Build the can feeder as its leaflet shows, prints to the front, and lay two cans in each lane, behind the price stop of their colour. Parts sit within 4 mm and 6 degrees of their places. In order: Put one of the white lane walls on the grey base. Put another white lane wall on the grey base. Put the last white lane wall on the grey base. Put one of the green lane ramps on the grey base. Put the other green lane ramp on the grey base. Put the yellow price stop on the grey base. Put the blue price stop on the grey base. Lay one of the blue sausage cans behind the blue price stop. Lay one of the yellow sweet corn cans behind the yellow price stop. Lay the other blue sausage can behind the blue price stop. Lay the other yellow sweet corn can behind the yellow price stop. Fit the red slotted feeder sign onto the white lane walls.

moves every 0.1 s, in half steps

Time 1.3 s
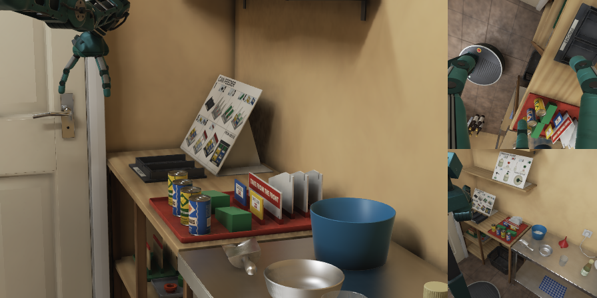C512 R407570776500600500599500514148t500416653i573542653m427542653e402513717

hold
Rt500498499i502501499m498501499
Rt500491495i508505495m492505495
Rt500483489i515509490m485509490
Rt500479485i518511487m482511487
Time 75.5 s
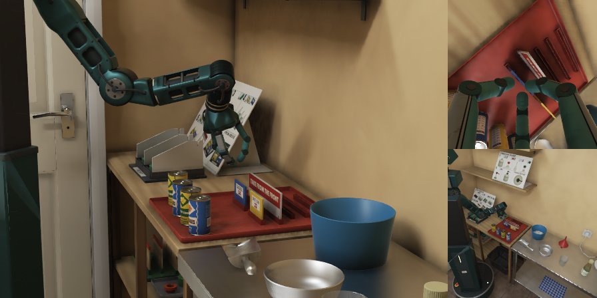C512 R508612734536593502562477425015t500479650i511507649m489506648e433561727

R531502421481490493500t500497502i509505504m490506504
R529504421481490493500t500497502m493504503
R529506421480490490500
R526510422480490490500
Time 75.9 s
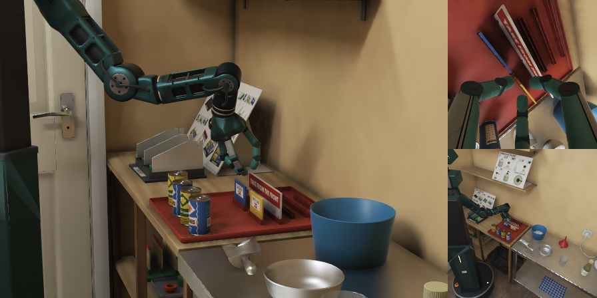C512 R514613717542591492566464434029t500476652i519511652m481511652e437558722

R525518426480490490500
R522530431482490491500
R515542456488494492500
R505550483
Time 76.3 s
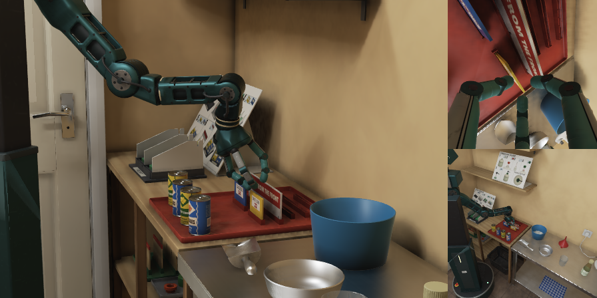C512 R519619703548586484568452444030t500476653i520512652m480512652e440555718

R499550498
R500542500
R499524502
hold
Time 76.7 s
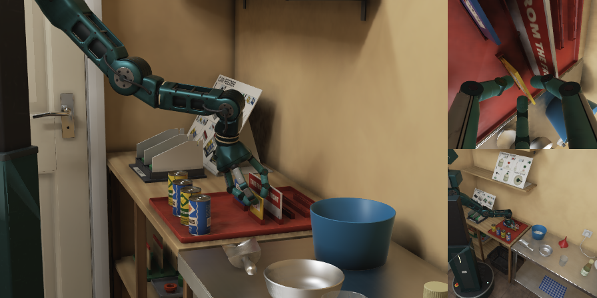C512 R519627702548586484567452444030t500476653i520512652m480512652e441553718

hold
R498500499
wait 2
Rt500505500i496498500m504498500
hold
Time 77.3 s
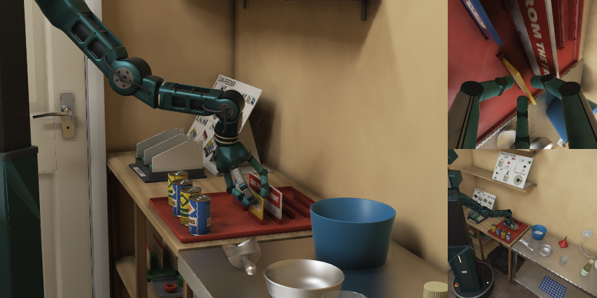C512 R519628702548586484567452444030t500476653i520512652m480512652e441554718

Rt500505500i496497500m504497500
Rt500505500i496497500m504497500
Rt500505500i496497500m504497500
Rt500505500i495497500m505497500
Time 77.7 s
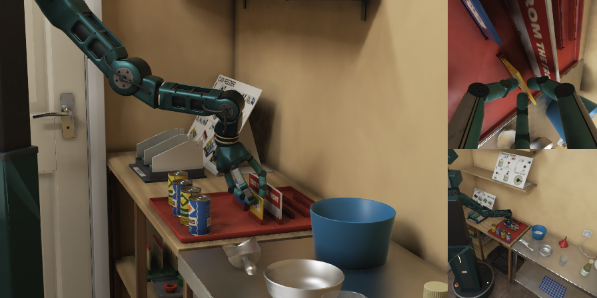C512 R519628702548586484567452444016t500484653i514508653m486508653e441554718

Rt500505500i495497500m505497500
Rt500505500i495497500m505497500
Rt500505499i499500499m505497499
Rt500506500m506496499
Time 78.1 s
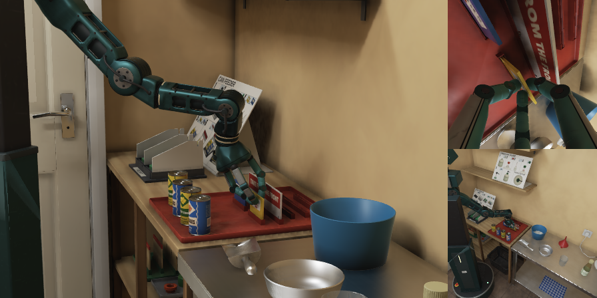C512 R519627702548586484567452444008t500490653i513507654m489506654e441554718

Rt500506500m507496499
Rt500503500i497498499m504498499
Rt500504496i490494495m507496495
Rt500509494i484490491m513493491
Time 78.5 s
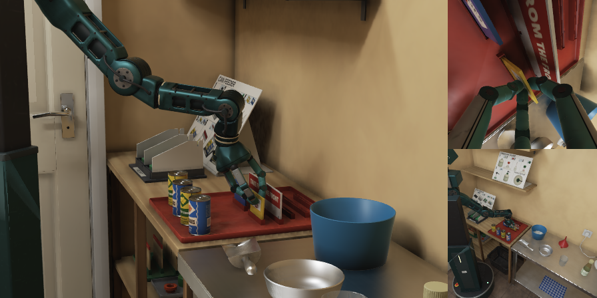C512 R519628702548586484567452444005t500493653i514508654m492505654e441554718

Rt500512492i480488488m517490488
hold
R504488501
R504466501
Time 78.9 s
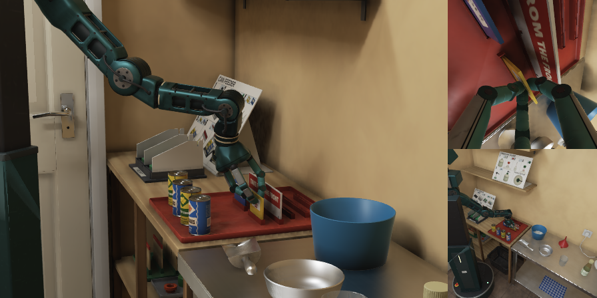C512 R519628702548586483567452444002t500495651i513507653m493504652e441554718

R494448507
R476440512500500500500
R446448528499504502500
R421464550501508498500
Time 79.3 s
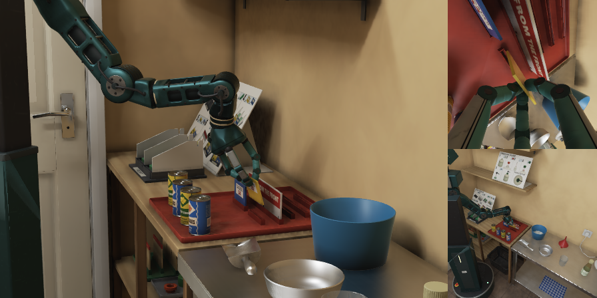C512 R516617704548586483567452443000t500495651i511506652m493504652e434560720

R413480577503512497500
R422490598503516497500
R433494610503516497500
R438496613502514499500
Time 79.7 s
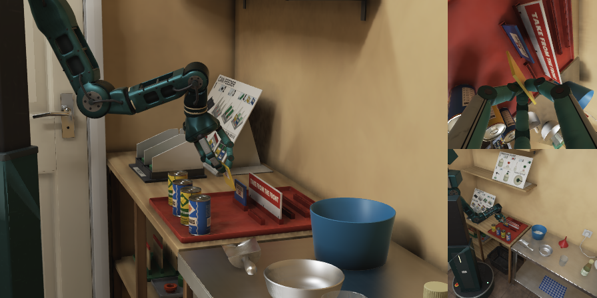C512 R499613721548586480560451437000t500495651i511506652m493504652e417571730

R439494611504512499500
R437490609506510502500
R436484608508508502500
R432482605508508502500
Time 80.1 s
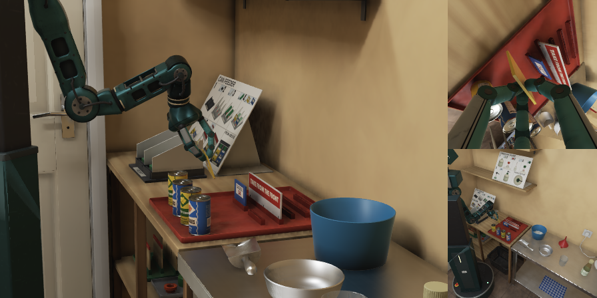C512 R486611745546586478554453430000t500495651i511506652m493504652e406574737

R429480602507506504500
R428478600509506505500
R426476597509504505500
R425476595509504507500
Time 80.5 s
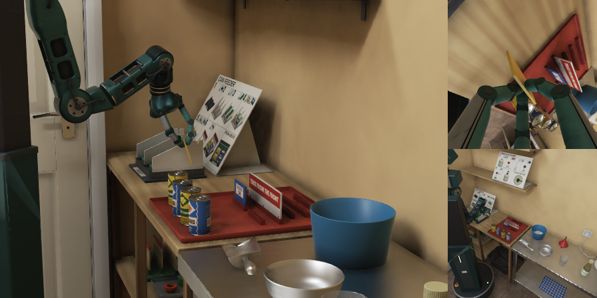C512 R469606770543588481552459425000t500495651i511506652m493504652e400576741

R423474594508504509500
R421476594508504509500
R419484595503502511500
R419494595494502513500
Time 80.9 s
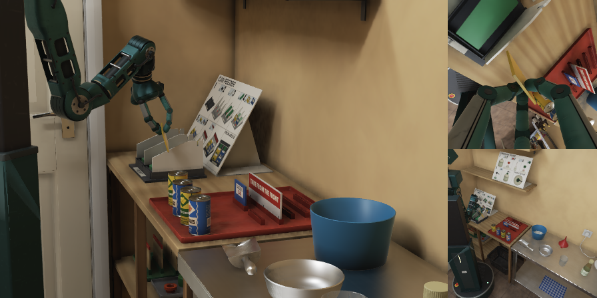C512 R451601790537592483552465422000t500495651i511506652m493504652e398575747

R422506596489498518500
R428518600485490523500
R437532605482484526500
R447542605482482528500
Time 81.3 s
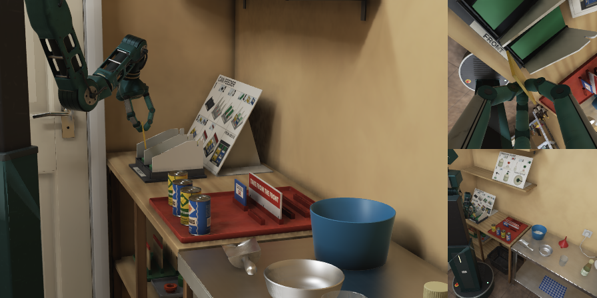C512 R436605811524594474561465429000t500495651i511506652m493504652e401570762

R458546596484484527500
R473546580490486522500
R489542559496488515500
R502534536
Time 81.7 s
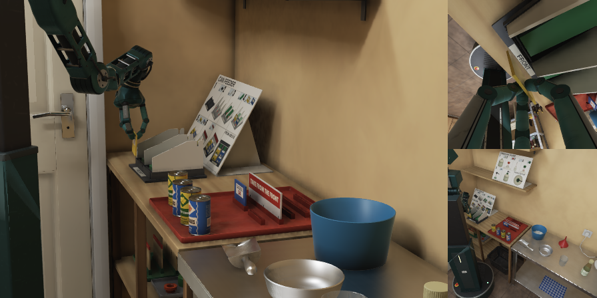C512 R429615829512593467573469439000t500495651i511506652m493504652e406561778

R510524517503496503500
hold
R504502501502500501500t500509495i485492491m513492491
Rt500507496i488493493m511494493
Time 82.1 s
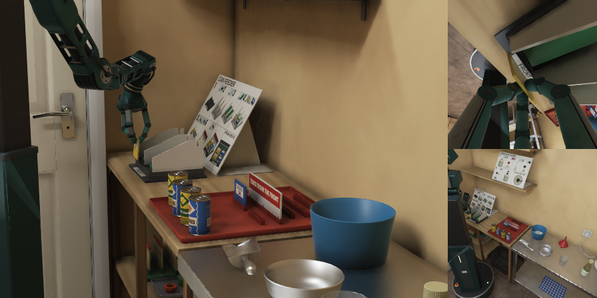C512 R430618831512594468574470440000t500494651i511506652m493504652e407559780

R500500500
R502502501503496497500
R508508502504492493500
R510512503505490491500
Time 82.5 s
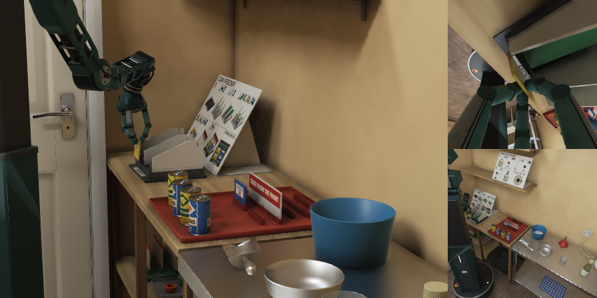C512 R431618831515594470575469442001t500494651i511506652m493504652e406560779

R510514503505490491500
R506516502504492493500
R504520501
R500518500
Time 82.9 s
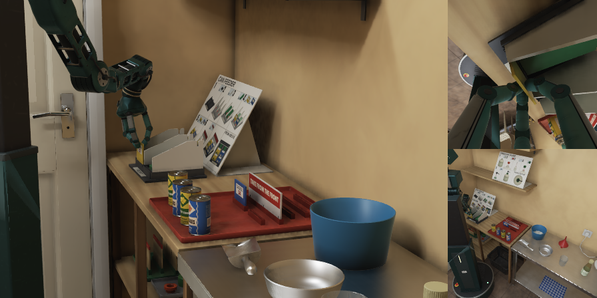C512 R432621832521594473577467445001t500494651i511506652m493504652e405561778

hold
hold
hold
R500510500
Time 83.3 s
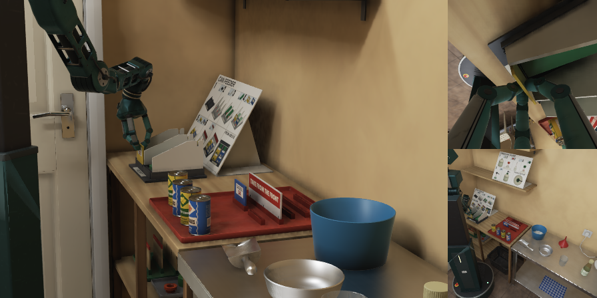C512 R432623832521594473577467445001t500494651i511506652m493504652e405561778

R500518500t500505497i491495495m508495495
R502516501t500502499i497498498m503498498
Rt500499500i501500500m499500500
Rt500499500m499501500
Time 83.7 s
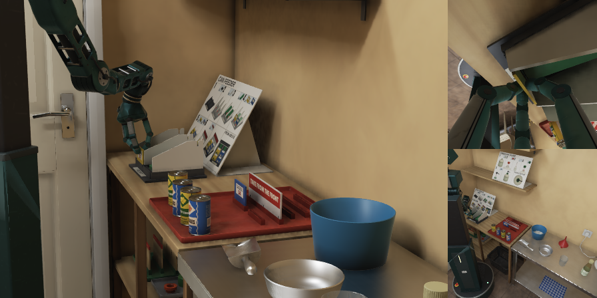C512 R432626832521594473577467445003t500493651i512507653m492504652e405561778

Rt500498500i501501500m499501500
Rt500498500i502501500m498501500
Rt500493500i504503499m495503499
Rt500489501i506504500m493504500
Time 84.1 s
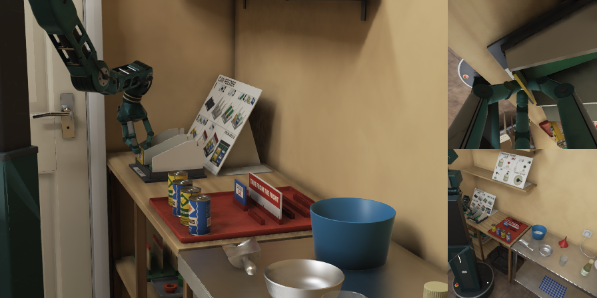C512 R432626832521594473577467445012t500488652i515509652m489506652e405561778

Ri504502500
Ri501500500
Rm498501500
R498488499t500495500i502501500m495503500
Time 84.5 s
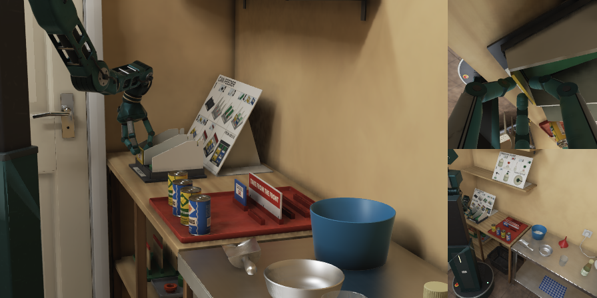C512 R432626832521594473577467445023t500480652i518510653m484509652e405561778

R500464500i503502500
R510440493502500501500
R535426479504504501500
R562428459508508502500
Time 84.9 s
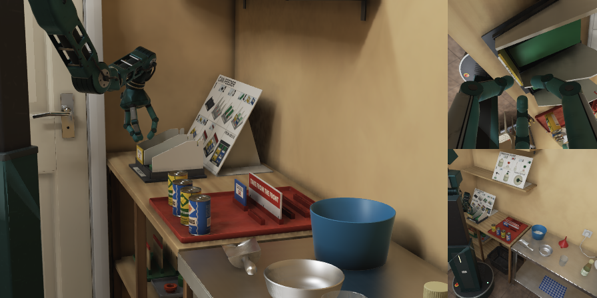C512 R437613829520595475576469443031t500476652i521512653m480512653e407562776

R584444439512510503500
R597460424514514502500
R603470417517516499500
R600478414518516495500
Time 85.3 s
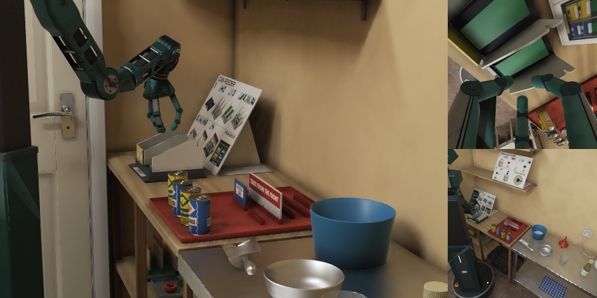C512 R457604813518597486570477432031t500476652i521512653m480512653e414564766

R596482411519516493500
R593490408517514492500
R590504405514510494500
R584514401510504495500
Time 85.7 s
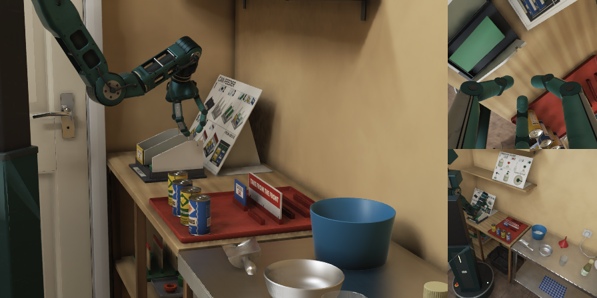C512 R477603793521598496562483424031t500476652i521512653m480512653e420566754

R579522398508502494500
R574524394506500493500
R571526391504498493500
R567524390505496491500
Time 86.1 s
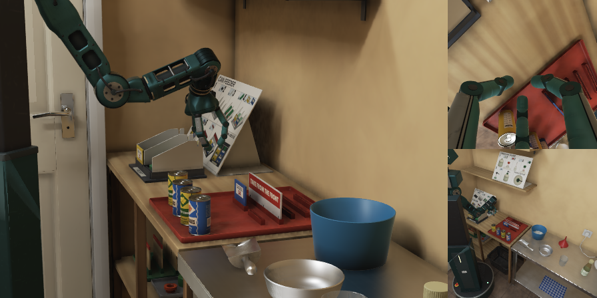C512 R493609770526597501562484423031t500476652i521512653m480512653e425566743

R564524387507494491500
R558522386504494493500
R553522382504492493500
R548520385504488495500
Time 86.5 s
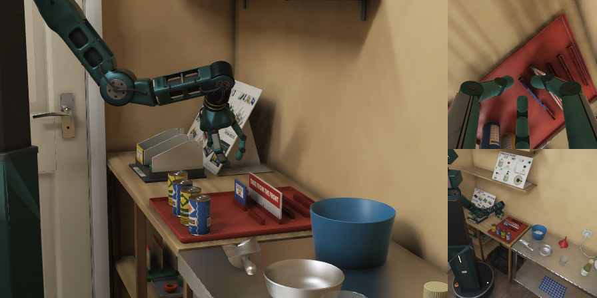C512 R505614745530595507566485426031t500476652i521512653m480512653e432562732

R539520393501484496500
R528526418501484498500
R513542456499490498500
R502550484
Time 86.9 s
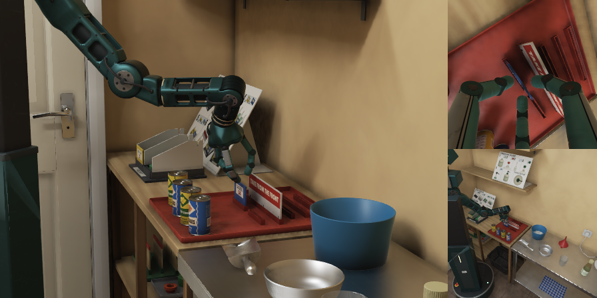C512 R509621730531594511572484433031t500476652i521512653m479512653e439556723

R499548498
R500536500
R499518502
hold
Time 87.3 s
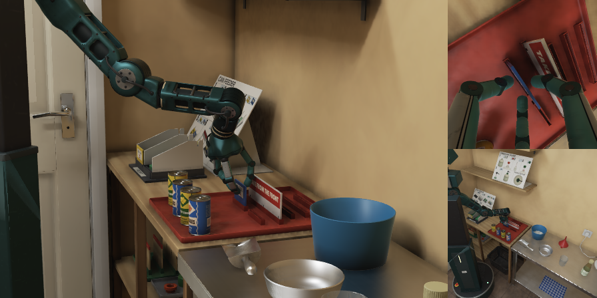C512 R509627730531594510572484433031t500476652i521512653m479512653e441555723

hold
R502498501500498500500t500502500i498499500m502499500
R504498501t500502499i497498499m503498499
R504498501t500506497i491495496m509495496
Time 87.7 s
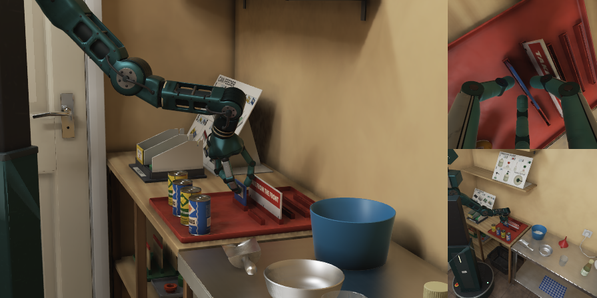C512 R510627730531594511573484433028t500477652i519511652m481511652e441554723

Rt500504500i496498500m504498500
Ri498499501m502499501
Rt500501502i499500502m501500502
Rt500503501i497498501m503498501
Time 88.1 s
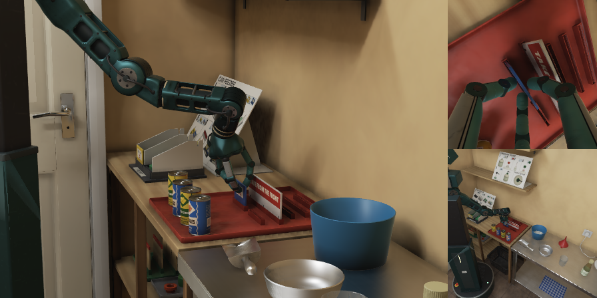C512 R510627730531594511573483433018t500482652i515509653m485508652e441554723

Rt500504500i496498500m504498500
Rt500505500i495497500m505497500
Rt500505500i495497500m505497500
Rt500505500i499500500m505497500
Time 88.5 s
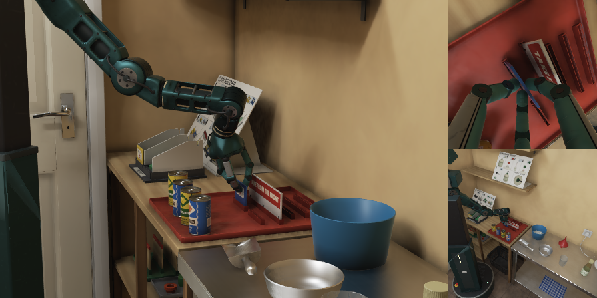C512 R510627730531594511573483433009t500488653i512507654m489506654e441554723

Rt500505500m506497499
Rt500505500m507496499
Rt500505500
Rt500503498i492496496m506496496
